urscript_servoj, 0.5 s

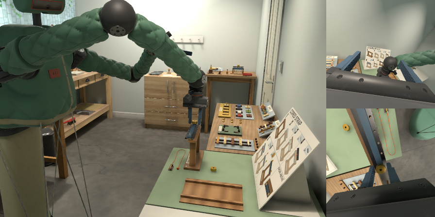R joints 112 9 -129 88 -63 58 158, 812 74 167, 0 0 -100, -100 8 0, 34. L joints 43 62 -28 135 38 -43 -128, 719 243 477, 87 -49 -7, -47 -87 16, 110. Torso joints 761. Base. Camera 960 -1217 597, -22 94 -27, 97 23 1
servoj([1.9570, 0.1648, -2.2525, 1.5430, -1.1066, 1.0114, 2.7596]) # right
rq_move(176) # right
servoj([0.7481, 1.0885, -0.4959, 2.3561, 0.6554, -0.7494, -2.2326]) # left
rq_move(0) # left
set_torso([0.761])
set_base([0.000, 0.000, 0.0000])

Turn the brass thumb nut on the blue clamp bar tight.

servoj([1.8920, 0.2091, -2.1530, 1.5416, -1.2069, 1.0937, 1.9547]) # right
set_base([0.000, 0.000, -0.0001])
